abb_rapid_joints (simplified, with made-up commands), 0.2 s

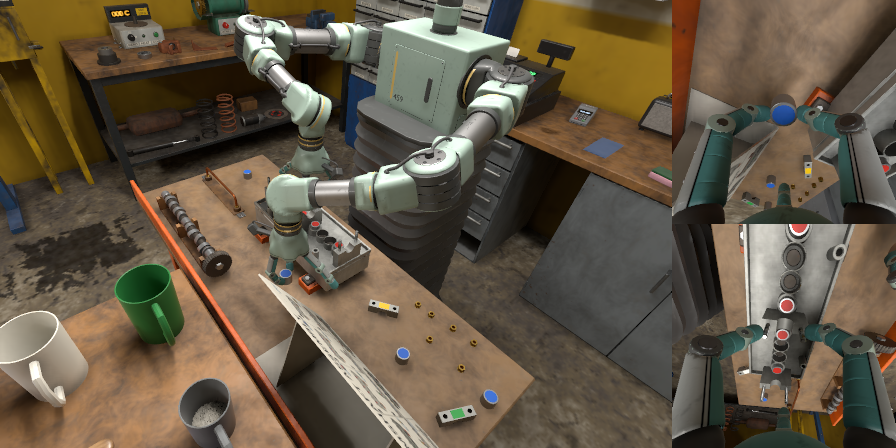R joints 98 16 -108 110 -113 88 -91, 418 -27 202, -2 -3 -100, 92 -38 -1, 106, tips 0 -35 147, 31 17 147, -98 56 127. L joints 83 19 -104 74 -118 87 -89, 572 104 109, 0 0 -100, -51 -86 0, 91, tips 0 24 146, 21 -13 147, -97 -56 127. Torso joints 494. Base. Camera 885 609 780, -50 -57 -65, -77 63 5
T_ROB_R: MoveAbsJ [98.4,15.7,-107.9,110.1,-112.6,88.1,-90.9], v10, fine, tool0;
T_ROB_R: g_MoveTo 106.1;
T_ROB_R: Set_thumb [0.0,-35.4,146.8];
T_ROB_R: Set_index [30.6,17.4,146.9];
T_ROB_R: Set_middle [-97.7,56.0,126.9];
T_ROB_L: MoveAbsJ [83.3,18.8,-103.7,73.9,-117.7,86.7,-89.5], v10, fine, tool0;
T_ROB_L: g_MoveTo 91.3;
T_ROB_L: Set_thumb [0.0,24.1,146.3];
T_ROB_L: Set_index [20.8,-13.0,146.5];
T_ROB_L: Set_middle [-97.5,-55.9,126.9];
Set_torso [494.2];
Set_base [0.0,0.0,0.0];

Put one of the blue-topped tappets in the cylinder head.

T_ROB_R: MoveAbsJ [104.0,26.2,-107.7,117.4,-109.5,89.8,-96.2], v300, fine, tool0;
T_ROB_R: g_MoveTo 106.5;
T_ROB_R: Set_thumb [0.0,-35.9,146.6];
T_ROB_R: Set_index [30.1,17.3,147.0];
T_ROB_R: Set_middle [-97.9,56.1,126.7];
T_ROB_L: MoveAbsJ [88.9,23.6,-103.7,92.4,-118.1,90.2,-85.6], v400, fine, tool0;
T_ROB_L: g_MoveTo 76.7;
T_ROB_L: Set_thumb [0.0,20.5,144.9];
T_ROB_L: Set_index [16.6,-8.5,144.7];
T_ROB_L: Set_middle [-97.8,-56.0,126.7];
